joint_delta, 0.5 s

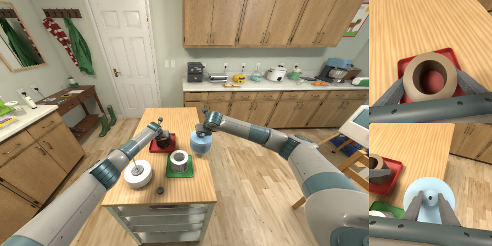R joints 62 47 -66 107 -138 79 60, 728 -291 166, 58 -5 -81, -9 -100 -1, 40. L joints 62 -1 -62 46 -144 55 26, 881 -42 52, 56 -20 -80, -33 -94 0, 112. Torso joints 821. Base. Camera 143 -24 703, 79 -20 -58, -25 -97 0

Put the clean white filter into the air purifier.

R500500500501500501501460 L497512499530496516512516 B500500500
